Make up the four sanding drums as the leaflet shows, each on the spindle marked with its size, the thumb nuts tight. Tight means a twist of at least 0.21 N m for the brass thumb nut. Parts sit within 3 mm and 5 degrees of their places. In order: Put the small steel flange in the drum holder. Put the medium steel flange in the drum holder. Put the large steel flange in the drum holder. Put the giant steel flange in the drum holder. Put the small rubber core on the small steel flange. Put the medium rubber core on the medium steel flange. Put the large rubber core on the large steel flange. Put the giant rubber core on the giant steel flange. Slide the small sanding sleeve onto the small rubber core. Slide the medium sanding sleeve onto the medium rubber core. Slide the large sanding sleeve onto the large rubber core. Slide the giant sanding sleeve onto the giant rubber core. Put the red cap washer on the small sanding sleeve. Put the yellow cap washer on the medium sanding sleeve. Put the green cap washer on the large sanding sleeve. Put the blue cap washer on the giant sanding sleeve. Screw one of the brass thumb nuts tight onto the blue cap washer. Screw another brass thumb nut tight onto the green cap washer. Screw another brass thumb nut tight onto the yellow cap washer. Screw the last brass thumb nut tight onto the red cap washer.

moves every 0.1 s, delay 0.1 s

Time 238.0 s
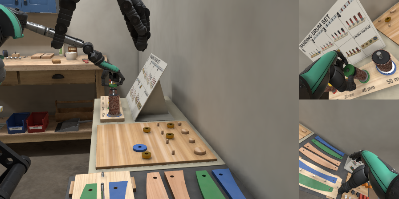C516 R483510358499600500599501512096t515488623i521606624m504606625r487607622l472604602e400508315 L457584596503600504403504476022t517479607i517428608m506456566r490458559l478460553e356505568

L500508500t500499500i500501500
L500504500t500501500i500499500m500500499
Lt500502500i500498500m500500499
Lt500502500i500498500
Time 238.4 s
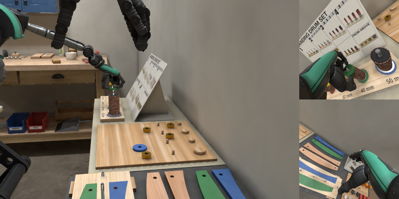C516 R483510358499600500599501512096t515488623i521606624m504606625r487607622l472604602e400508315 L457587596503600504403504476023t517480607i517427608m506456566r490458559l478460553e357506568

Lt500503500i500497500
Lt499503500i499496500m500500501
L500497500m500501504r500501503l500500502
L500487498t499505504i499494504m500500506r500501505
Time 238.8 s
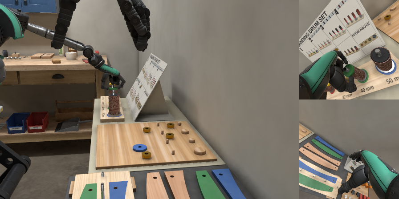C516 R483510358499600500599501512096t515488623i521606624m504606625r487607622l472604602e400508315 L457588596503600504403504476028t516483607i516424608m506456566r490458559l478460553e357506568

L501476494m500500506
L503474478m500500504r500500504l500500502
L506480460m500500503
L508493449499500501500t500501501
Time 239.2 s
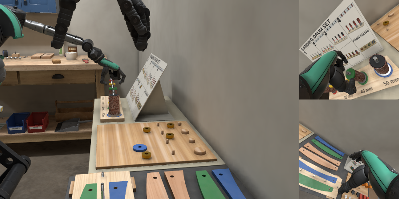C516 R483510358499600500599501512096t515488623i521606624m504606625r487607622l472604602e400508315 L457580592503600504403504476035t515487610i515418612m506456572r490460564l478460556e355503567

L510503445r500500501l500500502
L511511444
L511514445l501501502
L511515446
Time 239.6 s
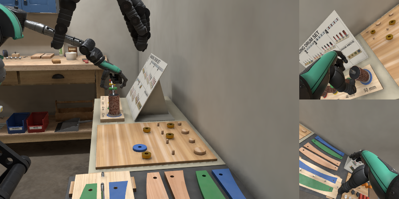C516 R483510357499600500599501512096t515488623i521606624m504606625r487607622l472604602e400508315 L461581567502600503403503476036t516488611i515418612m506456574r490459566l478460558e356504568

L512515446
L513516446
L515516446
L517516446499500501500
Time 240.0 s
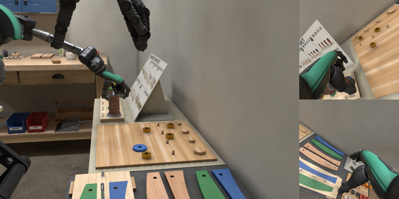C516 R483510358499600500599501512096t515488623i521606624m504606625r487607622l472604602e400508315 L466587545502600502403503476036t516488611i515418612m506456574r490460566l479461559e364512569

L518515447
L519515448e540536491
L521516449
L523515449
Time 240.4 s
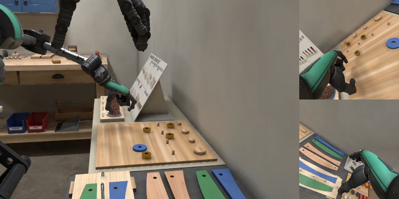C516 R483510358499600499599501512096t515488623i521606624m504606625r487607622l472604602e400508315 L474594523501600501403501475036t516488611i515418612m506456574r490460566l479461559e379528568

L523516449
L524516450
L524516450
L524516451e537523467
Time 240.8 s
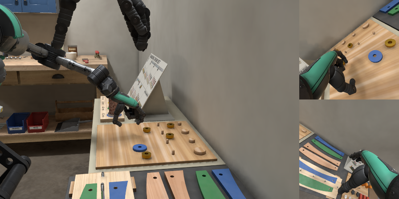C516 R483510358499600499599501512096t515488623i521606624m504606625r487607622l472604602e400508315 L483601503500600501403500475036t516488611i515418612m506456574r490460566l479461559e396542558

L523516454
L519515463
L513513473499500500500
L507508486
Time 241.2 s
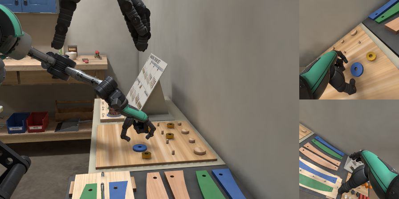C516 R483510357499600500599501512096t515488623i521606624m504606625r487607622l472604602e400508315 L492608485500600501403500475036t516488611i515418612m506456574r490460566l479461559e410551544

hold
hold
hold
L500505501
